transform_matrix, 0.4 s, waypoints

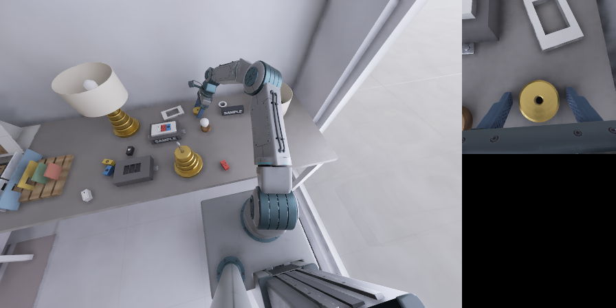R 700 179 19, -1 51 -86, 100 2 0, 80. Base. Head -12 59. Camera -10 136 657, 51 -11 -85, -21 -98 0
matrix: -0.018 1.000 -0.014 0.700 0.859 0.022 0.511 0.179 0.512 -0.003 -0.859 0.019; gripper: 0.080
base: 0.000 0.000 0.000
head: -0.216 1.024

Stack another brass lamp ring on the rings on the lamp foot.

matrix: -0.026 0.999 -0.023 0.700 0.860 0.034 0.509 0.179 0.510 -0.006 -0.860 0.020; gripper: 0.045
base: 0.000 0.000 0.001
head: -0.218 1.021
